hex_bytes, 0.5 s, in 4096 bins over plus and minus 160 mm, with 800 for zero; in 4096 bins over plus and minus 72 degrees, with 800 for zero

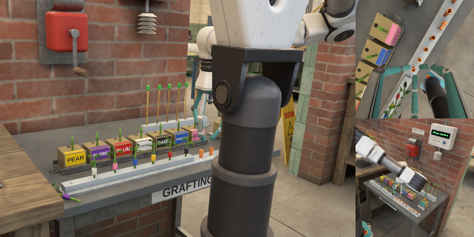R 103 330 1006, 0 100 -1, 60 -1 -80, 28, tips 0 -21 200, 18 10 200, -17 10 199. Camera 401, 1 27 96, 100 -5 0

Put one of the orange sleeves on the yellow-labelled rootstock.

7FF7FF86C803809800D6F800800800800800800800800800
